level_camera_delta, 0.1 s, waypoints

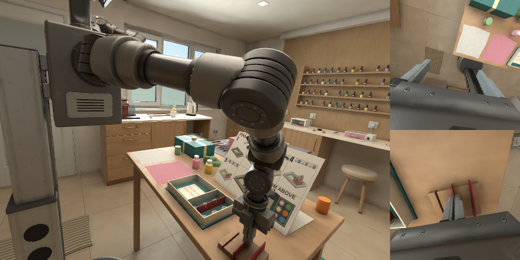R 196 431 443, -1 100 0, 67 1 -74, 2. L -364 -2 1230, 0 100 0, 61 0 -80, 110. Base. Camera 466, 2 22 97, 100 -8 0

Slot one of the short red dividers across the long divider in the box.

R500479500500501499498 L500500500 B500500500
